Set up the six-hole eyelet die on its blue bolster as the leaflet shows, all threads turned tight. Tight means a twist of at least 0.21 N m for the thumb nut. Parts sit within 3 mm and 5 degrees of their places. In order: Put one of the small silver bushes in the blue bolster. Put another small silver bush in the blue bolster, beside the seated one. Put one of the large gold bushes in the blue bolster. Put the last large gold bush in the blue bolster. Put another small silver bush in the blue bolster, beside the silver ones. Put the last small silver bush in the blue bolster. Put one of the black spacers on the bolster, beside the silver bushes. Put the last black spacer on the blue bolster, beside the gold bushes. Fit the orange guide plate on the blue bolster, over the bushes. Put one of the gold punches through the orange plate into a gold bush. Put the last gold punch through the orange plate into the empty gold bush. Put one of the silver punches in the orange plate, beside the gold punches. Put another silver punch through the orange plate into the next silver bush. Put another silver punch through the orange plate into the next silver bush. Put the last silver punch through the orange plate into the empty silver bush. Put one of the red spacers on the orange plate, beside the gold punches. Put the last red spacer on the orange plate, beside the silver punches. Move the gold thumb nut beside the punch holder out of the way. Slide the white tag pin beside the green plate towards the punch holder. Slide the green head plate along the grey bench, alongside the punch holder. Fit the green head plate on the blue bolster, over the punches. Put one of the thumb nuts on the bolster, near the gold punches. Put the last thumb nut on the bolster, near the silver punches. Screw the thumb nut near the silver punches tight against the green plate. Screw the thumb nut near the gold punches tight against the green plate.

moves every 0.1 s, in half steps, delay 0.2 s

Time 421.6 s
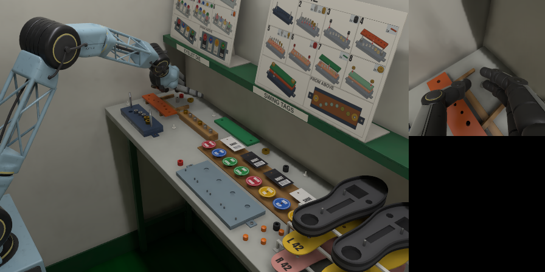C530 R466678649512573567599498485024t500476676i530515678m500523678r470629653e403583510

R495500485481502502500e486506518
hold
hold
hold
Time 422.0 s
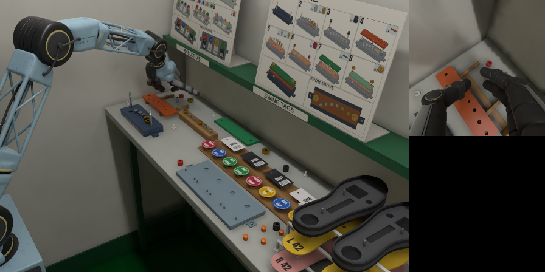C530 R462676646510584553599497486024t500476676i530515678m500523678r470629653e398584515

hold
R500492498i500567503m500499500r500496504
R501488496506500499500t500503499i500607481m500495498r500495505
R500502492521500498500t500500501i500598475m500499500r500497503
R499524487533500497500t500500501i500548478e521478447
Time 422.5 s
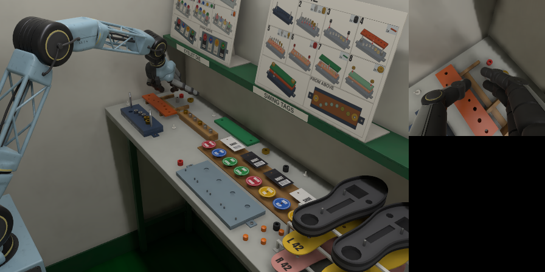C530 R462676646510585552599497486024t500476676i530526682m500523678r470628654e397584515

R506532489519506496500t500499500i500516489e507490477
R512528500494512499500i500507494e487508524
R512524513477514503500e476522556
R517520516466518505500i500502498e481536572
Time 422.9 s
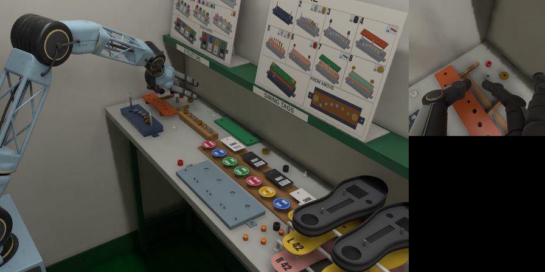C530 R462678645511576564599498485022t500476676i530618662m500521678r470625657e399581509

R519510516460520506500i500504497
R520504521456520507500
R518502522458518507500i500502498e510580590
R516502520461516508500e526588581
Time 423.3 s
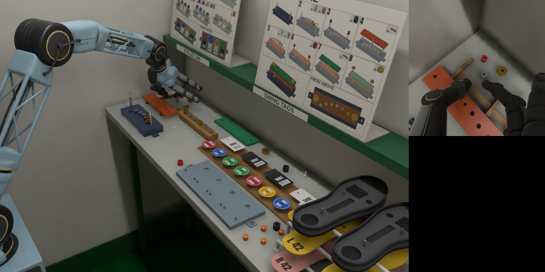C530 R466683647516588545596497474023t500476675i530622659m500522678r470625657e396588522

R517500518470514506500e533586568
R517502518478510506500
R512500513487506503500
hold
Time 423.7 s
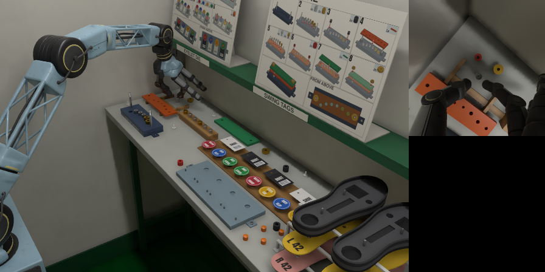C530 R469683650514597520593494464023t500476675i530625657m500522678r470625657e400604538

hold
R500500498
hold
hold
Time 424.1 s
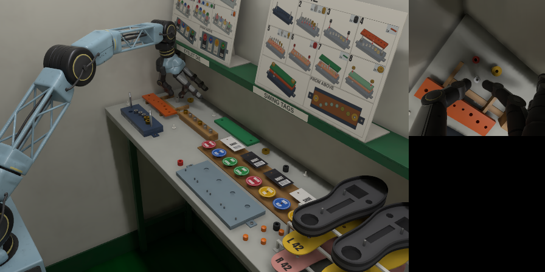C530 R471683651513598514592493462023t500476675i530624657m500522678r470625657e403611543

hold
R504502503
R505506505
R505512505
